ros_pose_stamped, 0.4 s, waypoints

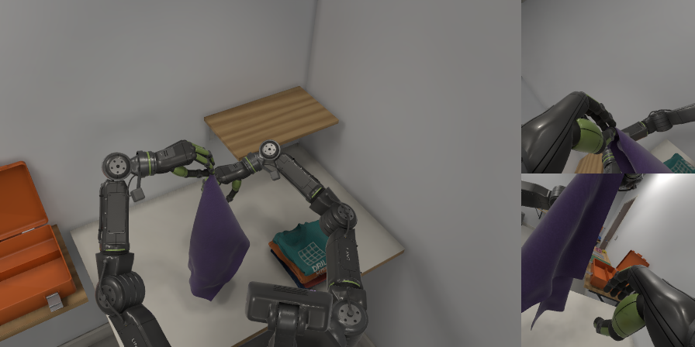R 568 -142 331, -4 50 -86, 20 85 49, 45, tips 15 17 124, 21 77 126, 4 77 125, -13 78 122, -28 80 110. L 465 -61 577, -16 -69 -71, 17 69 -71, 0, tips 15 -45 122, 22 -57 125, 4 -57 124, -13 -53 122, -28 -55 109. Base. Camera -324 329 1429, 59 -41 -70, -54 -84 5
right_pose: {position: {x: 0.5679, y: -0.1421, z: 0.3309}, orientation: {x: -0.091, y: -0.961, z: -0.257, w: 0.048}}
right_gripper: {position: 0.0449}
right_thumb: {thumb_x: 0.0150, thumb_y: 0.0168, thumb_z: 0.1242}
right_index: {index_x: 0.0210, index_y: 0.0766, index_z: 0.1256}
right_middle: {middle_x: 0.0040, middle_y: 0.0767, middle_z: 0.1252}
right_ring: {ring_x: -0.0127, ring_y: 0.0778, ring_z: 0.1216}
right_little: {little_x: -0.0276, little_y: 0.0803, little_z: 0.1096}
left_pose: {position: {x: 0.4647, y: -0.0610, z: 0.5773}, orientation: {x: -0.108, y: -0.917, z: 0.380, w: 0.042}}
left_gripper: {position: 0.0000}
left_thumb: {thumb_x: 0.0155, thumb_y: -0.0449, thumb_z: 0.1215}
left_index: {index_x: 0.0216, index_y: -0.0571, index_z: 0.1250}
left_middle: {middle_x: 0.0043, middle_y: -0.0572, middle_z: 0.1240}
left_ring: {ring_x: -0.0125, ring_y: -0.0533, ring_z: 0.1216}
left_little: {little_x: -0.0280, little_y: -0.0555, little_z: 0.1094}
base: {forward: 0.0000, left: 0.0000, turn_left: 0.000}

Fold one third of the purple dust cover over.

right_pose: {position: {x: 0.5637, y: -0.1000, z: 0.3335}, orientation: {x: -0.055, y: -0.976, z: -0.190, w: 0.086}}
right_gripper: {position: 0.0393}
right_thumb: {thumb_x: 0.0151, thumb_y: 0.0194, thumb_z: 0.1242}
right_index: {index_x: 0.0210, index_y: 0.0745, index_z: 0.1255}
right_middle: {middle_x: 0.0040, middle_y: 0.0741, middle_z: 0.1252}
right_ring: {ring_x: -0.0127, ring_y: 0.0751, ring_z: 0.1215}
right_little: {little_x: -0.0276, little_y: 0.0778, little_z: 0.1096}
left_pose: {position: {x: 0.4646, y: -0.0608, z: 0.5774}, orientation: {x: -0.109, y: -0.917, z: 0.381, w: 0.042}}
left_thumb: {thumb_x: 0.0170, thumb_y: -0.0558, thumb_z: 0.1165}
left_index: {index_x: 0.0200, index_y: -0.0476, index_z: 0.1218}
left_middle: {middle_x: 0.0045, middle_y: -0.0544, middle_z: 0.1230}
left_ring: {ring_x: -0.0125, ring_y: -0.0532, ring_z: 0.1216}
left_little: {little_x: -0.0279, little_y: -0.0554, little_z: 0.1094}
base: {forward: 0.0001, left: -0.0001, turn_left: 0.000}
